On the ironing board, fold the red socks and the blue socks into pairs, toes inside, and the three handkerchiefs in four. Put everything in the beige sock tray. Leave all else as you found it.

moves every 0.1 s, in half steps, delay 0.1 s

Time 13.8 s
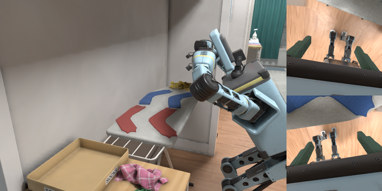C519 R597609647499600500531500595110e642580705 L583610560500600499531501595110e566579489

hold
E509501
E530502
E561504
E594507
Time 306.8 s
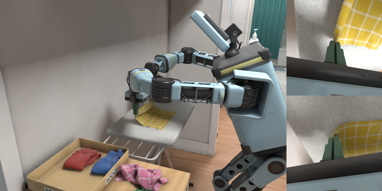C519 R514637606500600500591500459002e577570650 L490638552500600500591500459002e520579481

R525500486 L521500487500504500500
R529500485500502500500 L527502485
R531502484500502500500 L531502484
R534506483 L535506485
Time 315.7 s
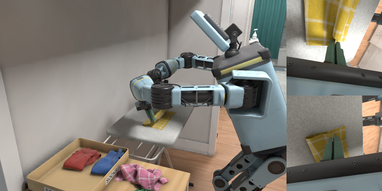C519 R538643594538591481581458460002e577579651 L514644540537591482582458460002e520585478

R504500499498500494500
R500500500
hold
hold
hold
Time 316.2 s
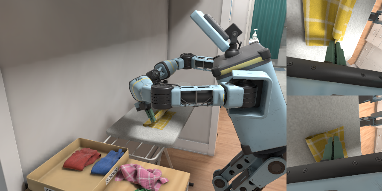C519 R539643593543588479579453461002e576581650 L515643539542589479580454461002e520586479

R504504499 L504504499
R507508496 L508508498
R507510496 L508510498499500498500
R508510498 L505510496e501498496
R506512498 L505512496
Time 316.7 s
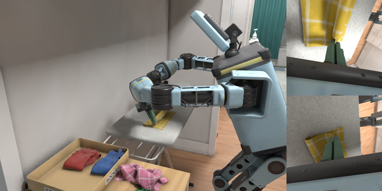C519 R540644593542588479579453461002e577581651 L516645539542588479579453461002e520586479

R506514498498498501500 L506512498
R504518499501498504500 L504518499501498502500
R500520500502500508500 L498520501504498505500
R496516501506500511500 L496516501506500511500
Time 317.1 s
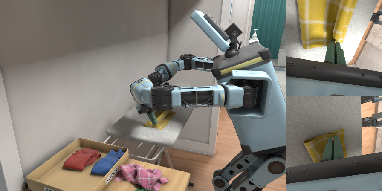C519 R541647592541589480580454461002e577582651 L517648538542589480580453461002e520587478

R494512502507500515500 L494512502507500517500
R492506502508500518500e506480506 L493508504510500518500
R493504504510500520500 L493504504510500520500
R491502505510500520500 L493502504510500520500
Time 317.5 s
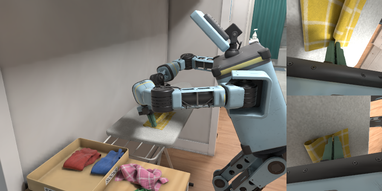C519 R540650593532594484584465460002e578581652 L516651539532593485584465459002e520587474

R492504502509500520500 L493502504509500520500
R492504502509500520500 L492502502508500518500
R493502504510500518500 L492502502509500516500
R495500504509502514500 L492502502509500516500
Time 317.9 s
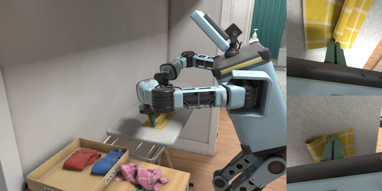C519 R538651594517598491589481458002e580577654 L514651540517598491588481457002e521586470

R494500502507502515500 L495502504507500515500e501490489
R494502502506500513500 L496502501506500513500
R497502503506500511500 L496502501506500511500
R496502501506500511500 L496502501506500511500
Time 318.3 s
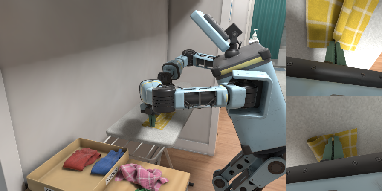C519 R537651594507600496590492456002e580575654 L513652540508600497590492456002e521584466

R496502501505500509500 L496502501503500510500
L496500501502500506500
R500500500501500502500
L500502500
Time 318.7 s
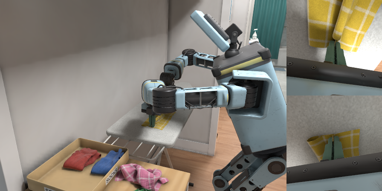C519 R536651595500600500590500456002e580575654 L512652541500600500590500456002e521584465

hold
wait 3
R498502501 L500504500
R498506501501500502500 L500504500501500502500
R500506500 L500504500
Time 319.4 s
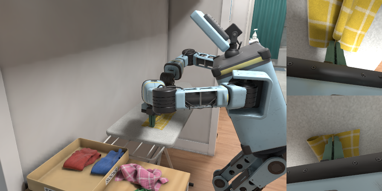C519 R536651595499600500590501456002e580575654 L512652541500600500590500456002e521584465

R500506500 L500504500
hold
R502506499500500500507 L500506500500500500507
R504506499 L502506499
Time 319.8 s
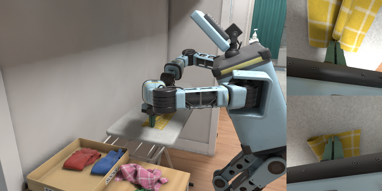C519 R536652595498600500590502456002e580575654 L513652541499600501590501456002e521584465

R506506498499500498511 L506504498499500498512
R508506498 L507504496
R508506498500500500506 L507504496500500500506
R510506497 L507504496
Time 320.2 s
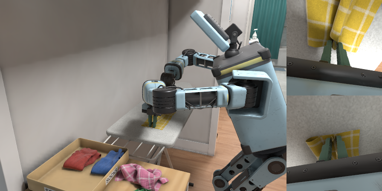C519 R537652594499600500590501456014e581575655 L513652540499600501590501456014e521584464

R510506497500500500506 L507504496499500498506
R507506496 L507504496
R507506496499500498506 L508504498500500500506
R509506495 L508504498
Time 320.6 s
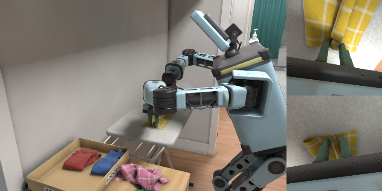C519 R538652594498600501590502456025e581575655 L514652540499600501590501456025e521584463

R510504497500500500505 L507504496498500501505
R508504498 L507506496
R508506498500500500506 L509506495499500498506
R507506496 L509504495
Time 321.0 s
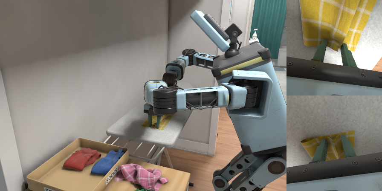C519 R539652593498600500590502456036e581575655 L515652539498600501590502456035e521584463

R507506496499500498506 L507504496500500500506
R509506495 L507504496
R510504497500500500506 L507506496498500501506
R508504498 L507506496
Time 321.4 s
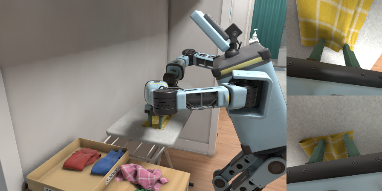C519 R540652592499600500590501456047e581575655 L517652539499600501590502456046e522584462

R508504498500498500505 L507506496499500498506
R507506496 L507506496
R505504496 L507504496
hold
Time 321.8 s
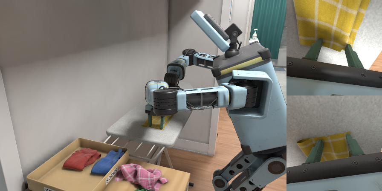C519 R542652592498600500590502457057e581575655 L518652538499600501590501457057e522585462

hold
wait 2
R502494499 L502492499
R502482499 L502480499498498501500
R502472499499500498500 L500472500
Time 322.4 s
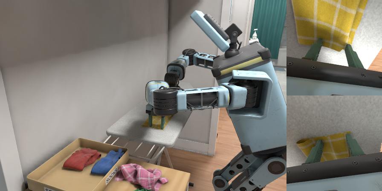C519 R542652592499600500590501457058e581574655 L518652538500600501590501457058e522584461

R500472500501498497500 L501472502500496500500
R500476500 L500476500500494500500
R500478500 L500482500500490500500
R503480503 L501486502500486500500
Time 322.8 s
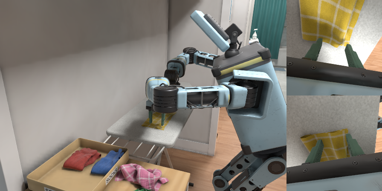C519 R542645592500600501591501458058e582572655 L519646538499600500591501460058e522582461

R504480505499498498500 L500488506500482500500
R505480509 L501488510499480498500
R508480512 L502486512499478498500
R512482517 L503486516500474500500
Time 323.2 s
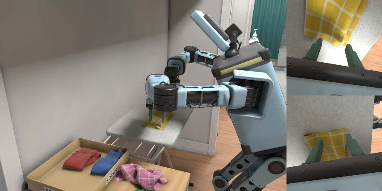C519 R543641593500600500591500458058e583569656 L519643539500600500596500472058e522580462

R515482522500498500500 L502488520500472500500e497488518
R519482528 L503490524500470500500e497488524
R522482531500498500500 L504492526500466500497e497492524
R523482533500498500500 L505494528500466500500
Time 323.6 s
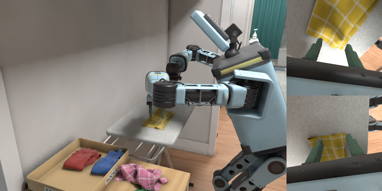C519 R546636597500600500591500459058e588568661 L519640543500600500600500493058e521578467

R523484535500498500500 L505496528500464500500
R523484533500496500500e535492525 L505496528502464499500
R522482531e534490521 L504498526502462499500
R520482529500498500500e536492520 L506500525500462500500e499498511
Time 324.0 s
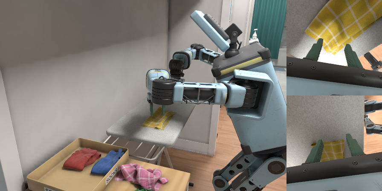C519 R551633604500600500592500460058e597566667 L520639549499600500599501517055e520578473

R520484529500496500500 L506502525500462500500e498500528
R522484529 L506502525500464500500
R520482529500496500500 L506498525500464500500
R519484528 L503498524500466500500
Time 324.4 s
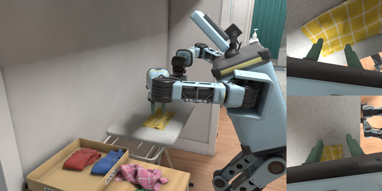C519 R556629611500600500593500463058e605566671 L522639555500600500588501548055e520577478

R519488526500498500497 L505502522500468500500
R517488526502496499500 L504502520500468500500
R516490524 L504500520502470499500
R515492522500498500500 L504500518502474499500
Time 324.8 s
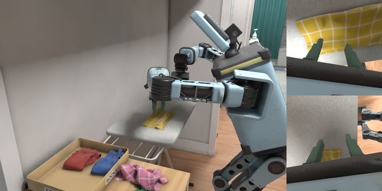C519 R560626617500600500594500465055e612566674 L522639559499600499575501566055e520578483

R515492520500498500500e525498507 L505500515500476500500
R512492517500498500500e523498507 L505500515500478500500
R511494515e521500506 L504500513500482500500
R509496514500498500500 L504500511500484500500
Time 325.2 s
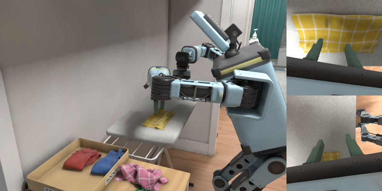C519 R563624622500600500594500467055e618566676 L523639564500600500558500581055e521578487

R508498512 L501500510500484500500e502494512
R508498512 L501500510500486500500e502490508
R507498510 L502500508500488500500e502496506
R507498508499498498500 L502500508500490500500
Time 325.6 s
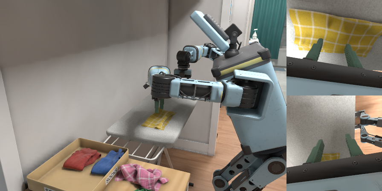C519 R565623625500600500595500468055e622567678 L524639566499600499548501588055e521577490

R506498506 L502502508500492500500
R502498506
R501500502 L500500500500498500500
hold
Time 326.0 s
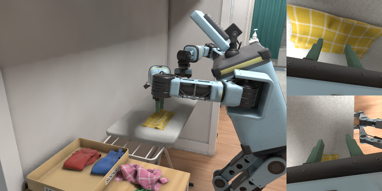C519 R566622626500600500595499469055e624567678 L524639567499600499543501590055e521577491

hold
L498506501
L499514503
L499524503
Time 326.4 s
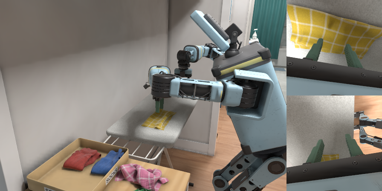C519 R567622626500600500595500469055e624567678 L524639567499600499542501591055e521577491

L496532501502498499500
L496534501
L498532501500498500500
L499526503
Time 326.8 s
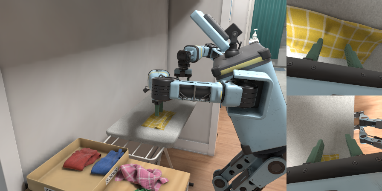C519 R566622626500600500595500469055e624567678 L524646568500600500541500591055e521581491

L498518501
L498510501
hold
hold
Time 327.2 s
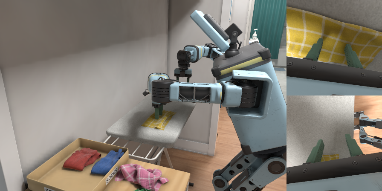C519 R566622626500600500595500469055e624567678 L523650568500600500541500591055e521584492

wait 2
L500504500
L500506500
L500506500
L500506500
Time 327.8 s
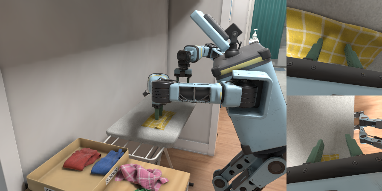C519 R566622626500600500595500469055e624567678 L523651568500600500541500591055e521584492

L500508500
L500506500
L500506500
L500506500
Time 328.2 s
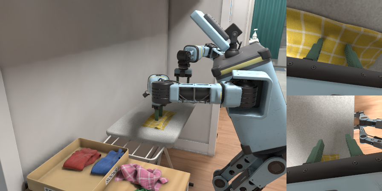C519 R566622626500600500595500469055e624567678 L523652568500600500541500591055e521585492

L500508500
hold
hold
hold
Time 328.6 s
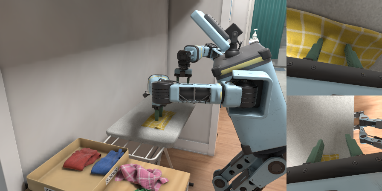C519 R567622626500600500595500469055e624567678 L523652568499600500541500591055e521585492

L500506500
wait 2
L503506501500500500494
L503508503
L504508505500500500490
L504508505
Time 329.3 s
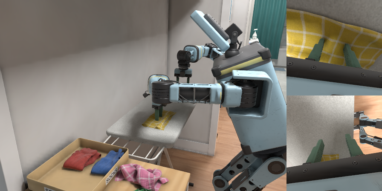C519 R567622626500600500595500469055e624567678 L524652568499600500541501591044e521585492

L504508505499500498493
L504508507
L502506508500500500494
L504508507
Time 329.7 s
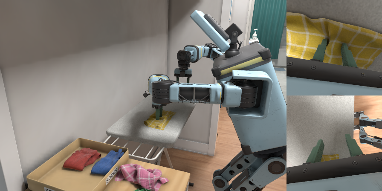C519 R567622626500600500595500469055e624567678 L524652570500600499541501591031e522585494

L504508505500500500494
L504508507
L504508507500500500494
L504508507
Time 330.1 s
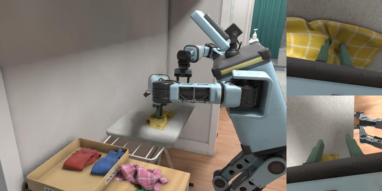C519 R567622626500600500595500469055e624567678 L525652571500600500541501591020e522585495

L504508505500500500493
L504508507
L504506507499500498496
L504508507
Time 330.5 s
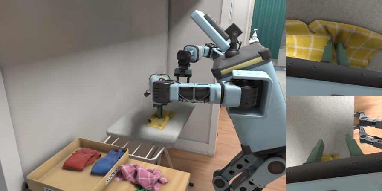C519 R567622626500600500595500469055e624567678 L525652572499600499541501591008e522585496

L504508505502500499495
L504508507
hold
hold
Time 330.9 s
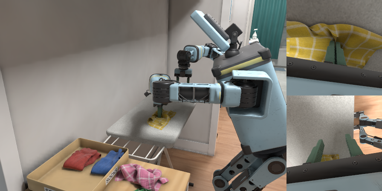C519 R567622626500600500595500469055e624567678 L526652573500600500541500591002e522586497

L503508503
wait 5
L501506502500500500510
L500506500500500500508
L499506498500500500513
L499506496
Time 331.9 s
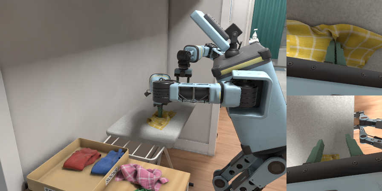C519 R567622626500600500595500469055e624567678 L526652573499600500541501591002e522586497

L498506494499500498516
L498506492
L498506492500500500506
L497508490
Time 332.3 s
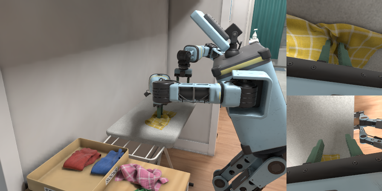C519 R567622626500600500595500469055e624567678 L525652573500600500541500591020e522586497

L497508490500500500505
L497508490
L497508490499500498506
L495508491
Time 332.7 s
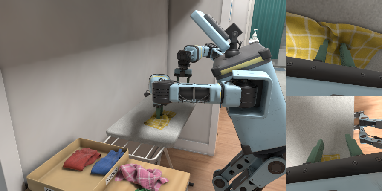C519 R567622626500600500595500469055e624567678 L525652571500600500541500591030e522586495

L495508491498500501506
L495508491
L497508490500500500506
L496508489
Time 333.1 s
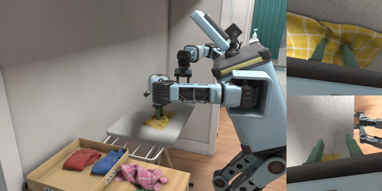C519 R567622626500600500595500469055e624567678 L524652570499600500541500591041e522586494

L497508490500500500506
L495508491
L495508491499500498506
L497508490
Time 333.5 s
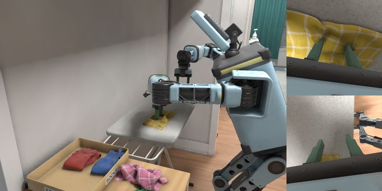C519 R567622626500600500595500469055e624567678 L524652569499600500541500591052e521586493

L497508490
hold
L498508494
hold
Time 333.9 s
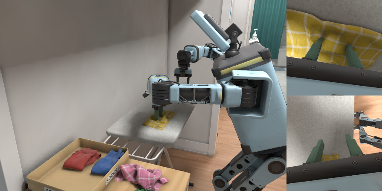C519 R567622626500600500595500469055e624567678 L523652568500600500541500591057e521586492

hold
hold
R495500497500496500500 L499504496
R492502496500492500500 L499500496
R492504494500490500500 L499498496
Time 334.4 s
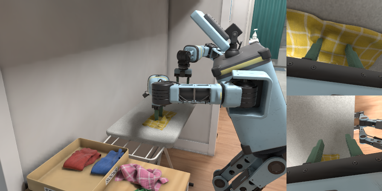C519 R566622626500600500596500471055e623567678 L523652568500600500541500591058e521586492

R492504494501488502500 L499494498
R490504495501486502500 L500490500
R487504493500484500500 L500488500
R487504492500482500500 L499488498
